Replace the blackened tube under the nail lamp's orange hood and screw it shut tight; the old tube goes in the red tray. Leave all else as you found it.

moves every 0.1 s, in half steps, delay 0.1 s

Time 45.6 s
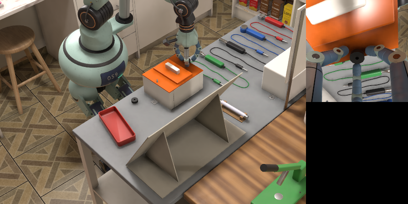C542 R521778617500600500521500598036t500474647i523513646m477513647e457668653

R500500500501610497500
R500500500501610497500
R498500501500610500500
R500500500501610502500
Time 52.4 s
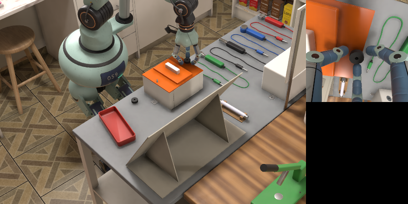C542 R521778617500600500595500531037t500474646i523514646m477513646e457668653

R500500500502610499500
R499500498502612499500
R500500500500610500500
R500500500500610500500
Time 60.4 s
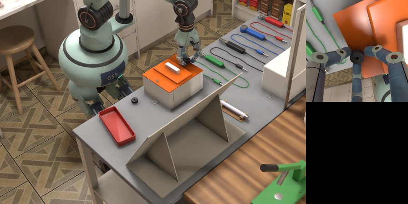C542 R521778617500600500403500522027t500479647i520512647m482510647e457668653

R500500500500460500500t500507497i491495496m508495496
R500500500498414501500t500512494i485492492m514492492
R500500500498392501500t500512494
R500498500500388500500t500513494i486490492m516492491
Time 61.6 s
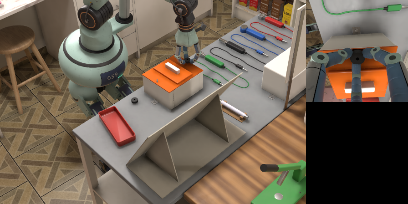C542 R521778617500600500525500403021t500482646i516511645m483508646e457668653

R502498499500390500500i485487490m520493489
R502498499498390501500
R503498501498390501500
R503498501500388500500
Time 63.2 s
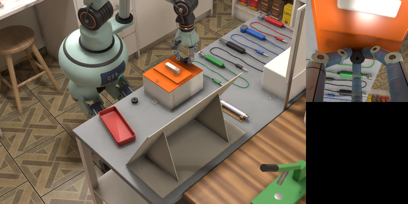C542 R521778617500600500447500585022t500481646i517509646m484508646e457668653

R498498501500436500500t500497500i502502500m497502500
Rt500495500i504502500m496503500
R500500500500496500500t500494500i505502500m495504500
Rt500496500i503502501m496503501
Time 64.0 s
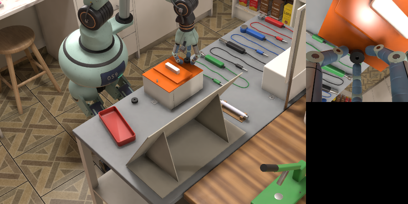C542 R521778617500600500430500571036t500474646i523513647m478513647e457668653

R500500500500606500500
R500500500500612500500
R500500500500612500500
R500500500501612497500
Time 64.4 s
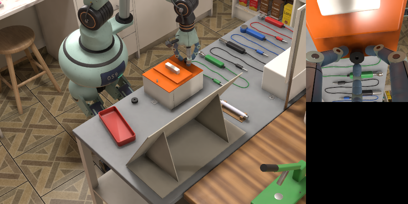C542 R521778617499600500501500600037t500474646i523513647m477513646e457668653

R500500500501610497500
R500500500502610499500
R500500500500610500500
R500500500500612500500
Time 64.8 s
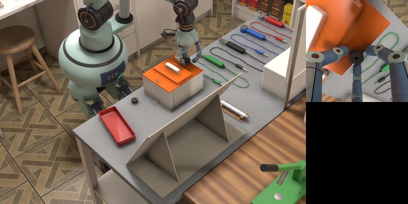C542 R521778617500600500574500567037t500474646i523513647m477513646e457668653

R500500500502612499500
R500500500502612499500
R500500500502610499500
R500500500502610499500
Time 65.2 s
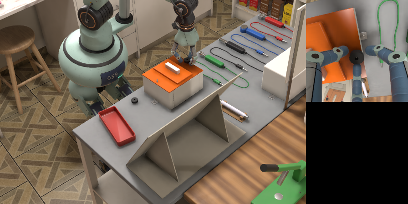C542 R521778617500600500598500480037t500474646i523513647m477513646e457668653

R500500500500612500500
R500500500500612500500t500504500i495498500m504498500
R500500500502610499500
R499500498502602499500t500504500i495497500m504498500
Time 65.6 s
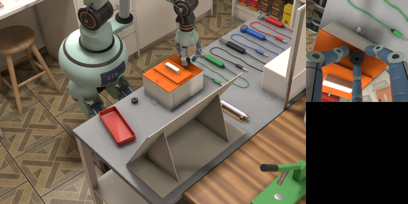C542 R521778617500600500551500414031t500477646i520512647m479512646e457668653

R500500500500568500500t500504500i496497500m504497500
R500500500500518500500t500504500m504497500
R500500500500464500500t500502499i496498498m503498498
R500500500500422500500t500506497i490494495m509494495
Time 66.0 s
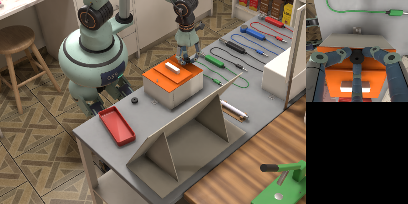C542 R521778617500600500535500406025t500480646i517510647m482510647e457668653

R501500502500402500500t500512494i483490490m516492491
R500500500498400501500t500514493i481487488m519491489
R500498500498400501500i483487489m519491490
R500498500500400500500
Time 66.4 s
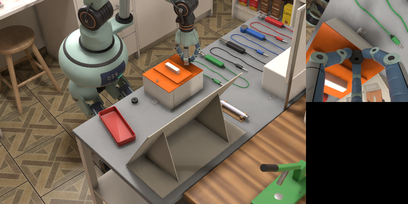C542 R521778617500600500584500446021t500481645i515510646m483509645e457668653

R500498500500398500500
R500498500498398501500m518492491
R500498500498398501500
R500498500500400500500
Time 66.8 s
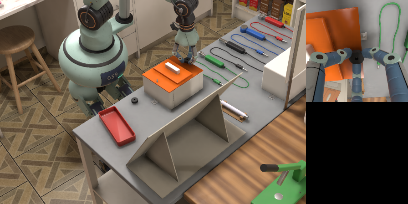C542 R521778617500600500598500518021t500481645i515510646m484509645e457668653

R500498500500400500500
R500496500498400501500
R500496500498400501500
R500496500500400500500
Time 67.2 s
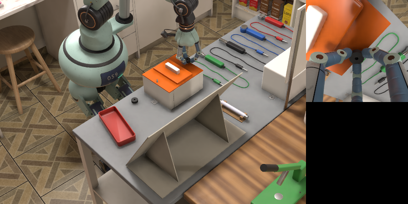C542 R521778617500600500559500581021t500481645i515509646m484509646e457668653

R500496500500398500500i483487489
R500496500498400501500
R500496500498400501500
R502494499500398500500
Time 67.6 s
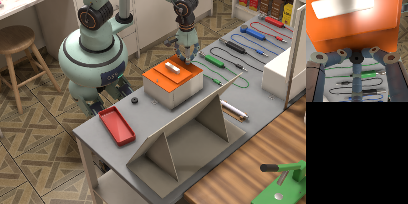C542 R521778617499600500478500598021t500481645i515509646m484509645e457668653

R502494499500400500500
R500496500498408501500
R500500500498442501500
R500500500500478500500
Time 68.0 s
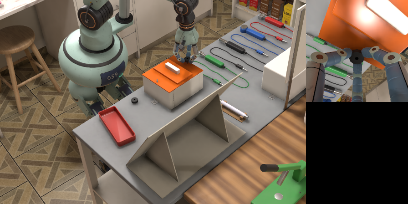C542 R521777617500600500427500569021t500481645i516509646m485510645e457668653

Rt500511495i485488491m513492493
Rt500509496i488490493m509494495
hold
R500492500
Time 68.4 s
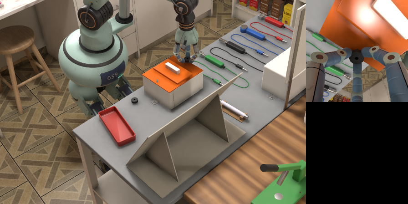C542 R521777617500600500424500565021t500481645i516508646m485510645e456668653

R500482500
R500476500
R502472499500506500500
R502470496500528500500
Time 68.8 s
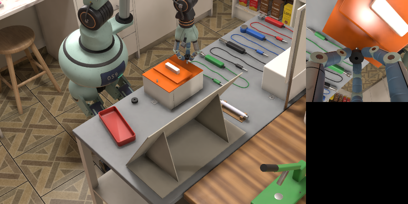C542 R521773617500600500425500566022t500480646i516508646m484510645e455667654

R509470492500554500500
R519482481502576499500t500510495i487491492m510493494
R530496472502588499500t500512495i485490491m512492494
R534504467500596500500t500514493i483489489m514491492
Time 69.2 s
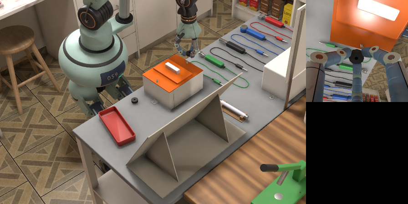C542 R524768615500600500460500592021t500480646i516508646m484509645e455667654

R536506466500596500500t500515493i482488489m515491491
R536506466500596500500i483488489
R536508466499596498500
R534510467499596498500
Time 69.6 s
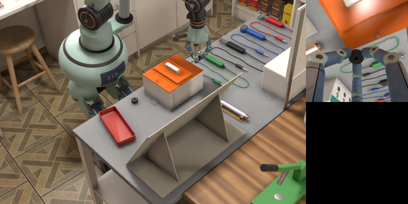C542 R532769607499600500531500595021t500480646i516508646m484509645e463672649

R532512468499596498500
R531516470502596499500
R528518473502596499500
R526520477499596498500
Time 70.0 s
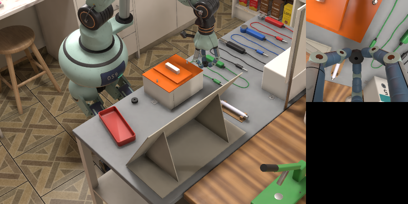C542 R539772601499600501586500551021t500480646i516508646m485509645e470678644

R524524478499594498500
R522528479499596498500
R521530480500596500500
R517532482500596500500m514491493
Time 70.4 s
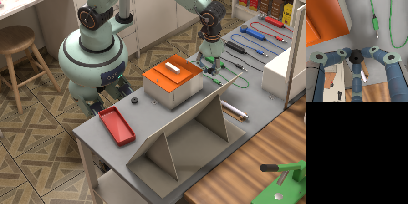C542 R544778596499600500598501481021t500480646i516508646m485509645e475683640

R516536483499596498500
R513540487499596498500
R510544489501592497500
R508552490501578497500
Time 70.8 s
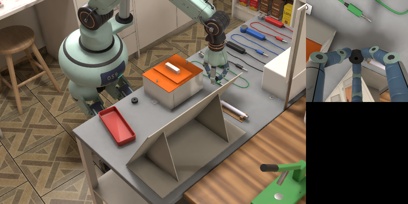C542 R548786593499600500561501421021t500480646i516508646m484509645e480689637

R506560494500558500500
R503558498500532500500
R502548499
R500534500t501513494i487489492m511492494
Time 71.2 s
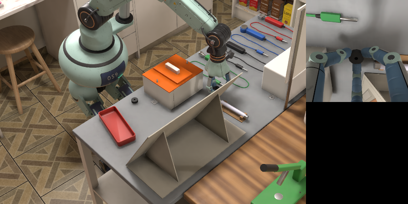C542 R549799592500600501529501404021t500480646i516508646m484509646e484695633

R500524500t500508497i492493496m506495497
R498514501t500503499i497498499m502498499
R500504500t500499500i501501500m499501500
Rt500497500i502501500m498502500
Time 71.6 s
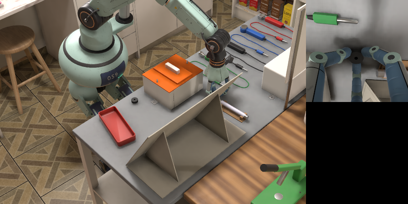C542 R549802592500600501529501404023t500479646i517509646m483509646e485697633

Rt500495500i504502500m496502500
Rt500493500i507504500m494504500
Rt500496500i506504500
hold
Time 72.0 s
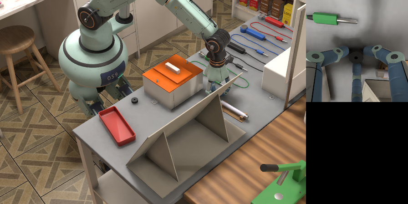C542 R549802592500600501530501404035t500473646i522511646m479512646e485696633

hold
hold
R500480500500502500500t500499500i501501500m498501500
R498456501500506500500
R490434504500518500500
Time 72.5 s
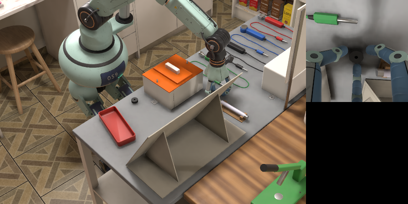C542 R549801592500600501529501404040t500472646i524513646m476514646e485696633

R482418504500534500500
R475410506500544500500
R467410508500548500500
R453418512500552500500
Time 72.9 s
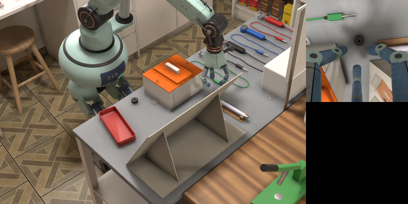C542 R545784593501600500507500400042t500472646i525514646m475515646e478687637

R439430516500554500500
R424450518501554502500
R412466521501552502500
R409482523501548502500
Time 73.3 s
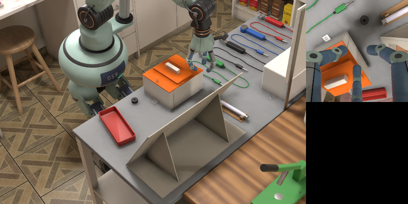C542 R530768596501600499463500407042t500472646i525514646m475515646e462673646

R409492523501546502500
R409496523501542502500
R417500521501538502500
R446514515501530502500
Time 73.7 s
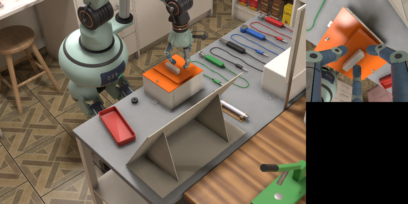C542 R513766600500600499437500422042t500472646i525514646m475515646e452667652

R474524507501520502500
R491520501500510500500
hold
hold
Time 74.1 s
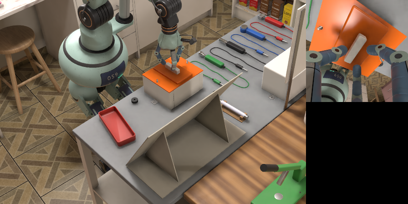C542 R505770602500600500425500433042t500472646i525514646m475515646e448665654

hold
R501512502
R501524502
R500528500501500502500
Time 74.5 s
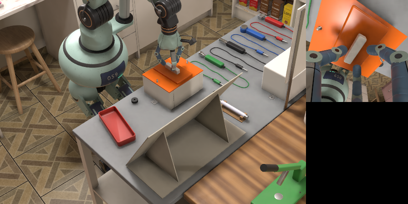C542 R505771603500600500425500433042t500472646i525514646m475515646e449665654

R502524499
R500514500
hold
R500500500
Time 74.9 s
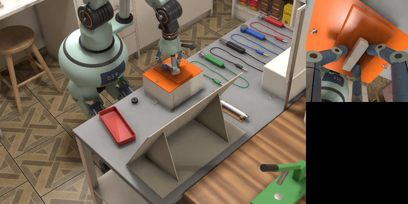C542 R505776603499600500425500433042t500472646i525514646m475515646e451666652

Rt500505500i495498500m504498500
Rt500511500i490495500m509495500
Rt500511500i490495500m509495500
Rt500511500i490494500m510494500
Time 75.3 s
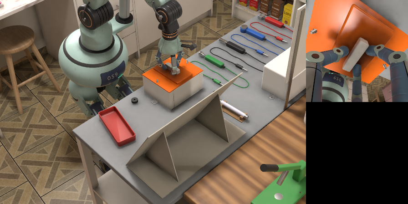C542 R505776603500600500425500433033t500476646i521512646m478513646e451667652

Rt500501500i499499500m502498500
Rt500509495i490493493m509494494
Rt500517490i480486486m519487487
Rt500523486i475483481m524484482
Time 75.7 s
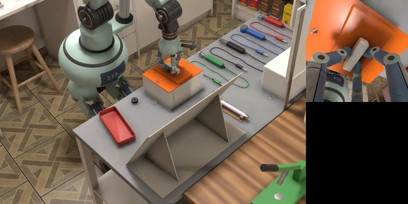C542 R505776603500600500425500433020t500481647i514510645m485510645e451667652

Rt500523487i481484485m519485486
Rt500525486i486483488m514484489
Rt500523488i488483489m511484490
Ri489482489m511483490
hold
R500498500t500524487i490481489m510482490
R500488500
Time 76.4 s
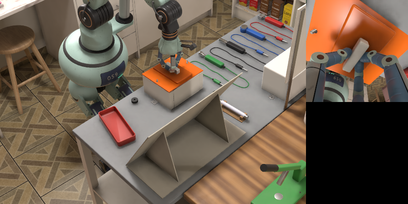C542 R505776603500600500425500433012t500481646i507509642m493509642e451667652

R500476500i490481490m509482491
R500466500t500524487i483485486m516486487
R499462498500498500500
R491466482500488500500
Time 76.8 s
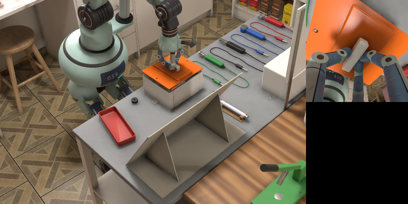C542 R505771602500600500425500433012t500481646i506509643m493509643e449666654

R482474464500476500500
R475484452500460500500
R473496448500450500500
R471500445498446501500
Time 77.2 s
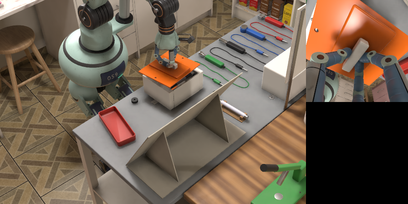C542 R502766596500600500439500421011t500481646i506509642m494509642e448665653

R471500445498444501500
R471498445498442501500
R473498444500444500500
R472500447501444502500
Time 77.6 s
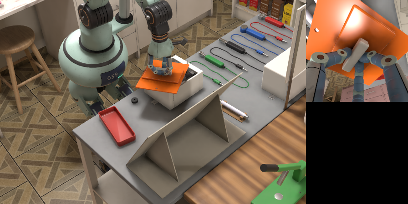C542 R496766584500600500476500403011t500481646i506509642m494509642e449667649

R472500447498444501500
R471500445498444501500
R472498447498446501500
R472500447500444500500
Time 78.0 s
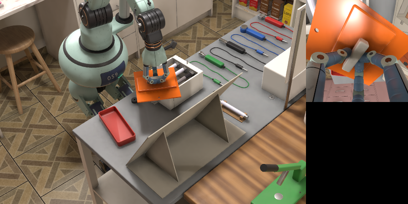C542 R490766572500600500518500402011t500481646i506509642m494509642e450670642

R473502448500444500500
R478510453498444501500
R486522462498450501500i485483486m515485487
R498550473498468501500
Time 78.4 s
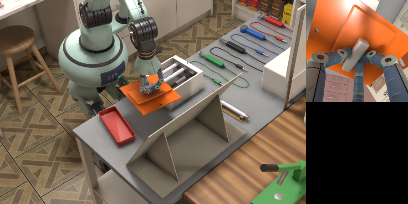C542 R484767560501600500560500420011t500481646i506509642m494509642e451674633

R507578484
R511580495
R513570502
R510552505
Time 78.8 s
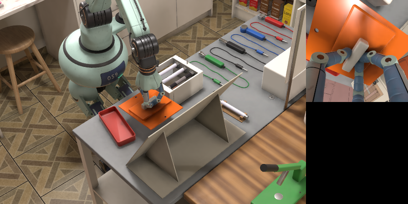C542 R485783557500600500567500426011t500481646i506509642m494509642e454680627

R507540507
R503520505
hold
hold
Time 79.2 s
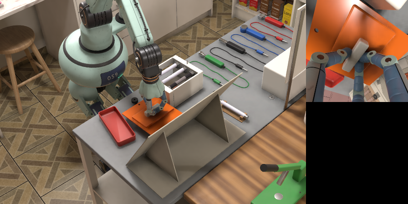C542 R486790558500600500567500426011t500481646i506509642m494509642e456681625

R501498502
R504502502504500502500
R506504501506500506500
R504508500503500505500
R503510501
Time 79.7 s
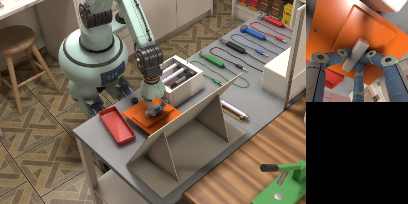C542 R487791558498600502567503426011t500481646i506509642m494509642e456682624

R500510500
R500510500
R500510500i485482486m514484487
R500510500
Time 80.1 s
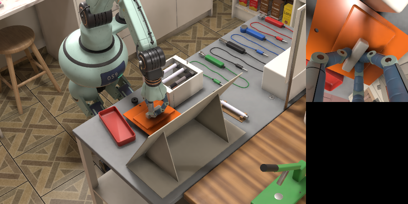C542 R487793558497600503567504426011t500481646i506509642m494509642e457684623

R500510500
R500510500
R500510500
R500510500
